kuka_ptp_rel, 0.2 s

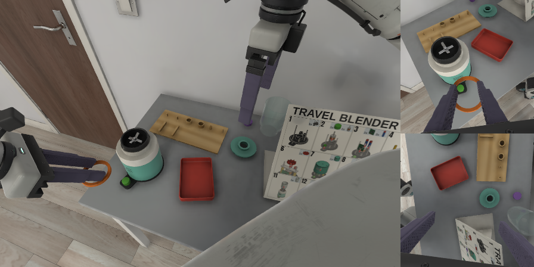R joints 84 66 -57 117 -80 115 22, 371 -318 1083, 0 0 -100, 50 -86 0, 128. L joints 68 46 -72 108 -93 63 -19, 472 64 952, 14 -55 -82, -97 -25 0, 40. Torso joints 392. Base. Head -30 49. Camera 138 -39 1358, 57 -33 -75, -50 -87 0

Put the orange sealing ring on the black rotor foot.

L: PTP_REL {A1 2.35, A2 -10.58, A3 -0.11, A4 -12.52, A5 3.05, A6 2.68, A7 -8.06}
L: GRIP(50.1)
